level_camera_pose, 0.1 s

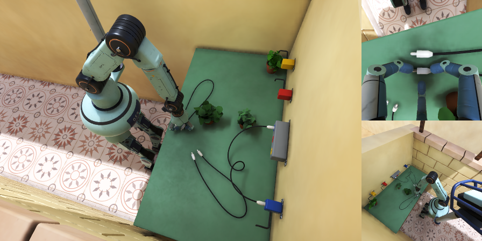R -143 1028 527, 1 100 0, 87 0 49, 38, tips 0 -27 133, 24 14 132, -24 14 132. Base. Camera 1043, -13 87 48, 99 15 0
R464757382501600500587500549038t500500500i500500500m500500500 B500500500

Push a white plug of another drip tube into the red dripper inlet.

R464760382501600499587499549039t500500499i500501500
